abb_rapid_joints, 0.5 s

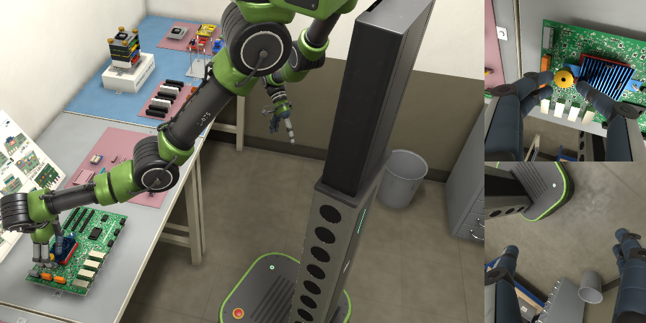R joints 35 19 32 -4 -109 -6, 291 -378 800, -25 18 -95, 83 -46 -31, 126, tips 0 -75 146, 12 74 147, -12 74 147. L joints 46 30 50 28 -92 69, 473 580 942, -10 13 -99, 43 -89 -16, 30, tips 0 24 145, 12 -24 146, -12 -24 146. Torso joints 835. Base. Camera -330 883 2000, 39 -60 -70, -83 -56 2
T_ROB_R: MoveAbsJ [35.2,19.0,31.9,-3.7,-109.1,-5.7], vmax, fine, tool0;
T_ROB_R: g_MoveTo 126.1;
T_ROB_R: Set_thumb [0.0,-74.9,145.6];
T_ROB_R: Set_index [11.5,73.7,146.7];
T_ROB_R: Set_middle [-11.5,73.7,146.7];
T_ROB_L: MoveAbsJ [45.5,30.1,49.5,28.1,-92.0,69.0], vmax, fine, tool0;
T_ROB_L: g_MoveTo 30.1;
T_ROB_L: Set_thumb [0.0,23.6,144.6];
T_ROB_L: Set_index [11.5,-23.6,146.3];
T_ROB_L: Set_middle [-11.5,-23.6,146.4];
Set_torso [834.7];
Set_base [0.0,0.0,0.0];

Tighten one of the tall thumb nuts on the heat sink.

T_ROB_R: MoveAbsJ [35.4,18.7,32.6,-3.9,-109.3,-5.9], vmax, fine, tool0;
T_ROB_R: Set_index [11.5,73.6,146.8];
T_ROB_R: Set_middle [-11.5,73.6,146.8];
T_ROB_L: MoveAbsJ [44.8,23.2,61.2,22.0,-61.8,134.1], vmax, fine, tool0;
T_ROB_L: g_MoveTo 30.9;
T_ROB_L: Set_thumb [0.0,24.9,145.8];
T_ROB_L: Set_index [11.5,-23.3,146.2];
T_ROB_L: Set_middle [-11.5,-23.4,146.4];
Set_base [1.1,0.4,-0.1];
